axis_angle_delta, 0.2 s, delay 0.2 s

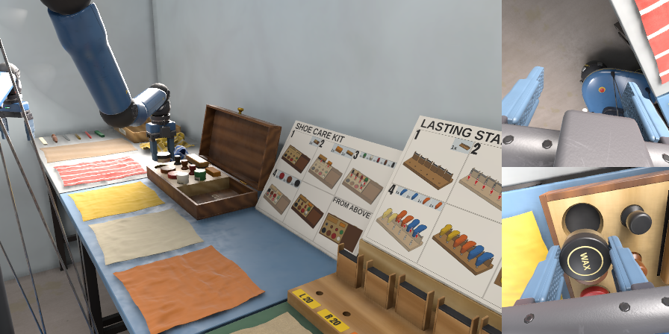R 600 -182 97, 0 -1 -100, 71 -71 0, 52. L 519 339 167, 0 0 -100, 0 -100 0, 94. Base. Camera -808 -805 548, 93 20 -31, 21 -98 0

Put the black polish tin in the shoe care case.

right position: 1.4 1.3 -2.0; rotation: 0.43 -0.90 0.09 0.2; gripper: 4.8
left position: 0.0 0.0 0.0
base: 0.0 0.0 0.0
